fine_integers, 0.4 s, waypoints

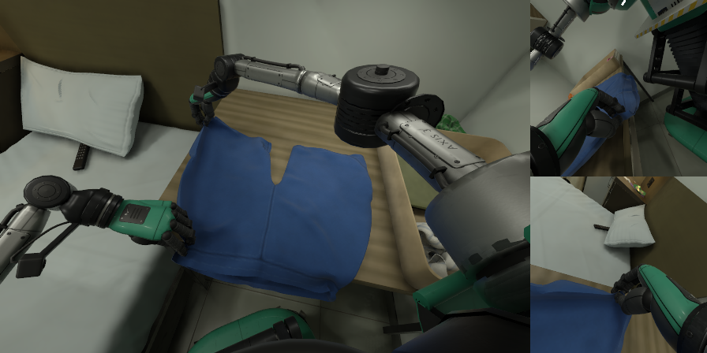R 703 -56 854, 0 0 -100, 75 66 0, 0, tips 14 50 120, 24 57 126, 4 59 126, -12 51 122, -28 53 109. L 342 64 831, -14 -31 -94, 37 86 -34, 0, tips 14 -52 119, 27 -55 125, 4 -59 126, -13 -51 122, -27 -53 110. Base. Head -20 43. Camera 143 -27 1266, 58 -25 -78, -34 -94 5
70326,-5599,85445,-13006,-28579,67,0,1383,5045,11989,2368,5742,12568,417,5864,12636,-1245,5061,12171,-2787,5305,10929,34247,6443,83052,-6165,-29595,5190,0,1360,-5202,11935,2653,-5523,12547,403,-5864,12620,-1296,-5102,12195,-2727,-5306,10953,0,0,0,-3506,7492

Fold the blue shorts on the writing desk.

68025,-9020,91445,-13017,-28558,58,0,1949,7289,10664,1950,3700,11637,457,4688,12022,-1243,5216,12164,-2793,5298,10929,33227,3622,88052,-6182,-29585,5170,0,1972,-7392,10564,1960,-3793,11661,424,-4643,12065,-1294,-5086,12187,-2731,-5301,10954,11,3,7,-3484,7487
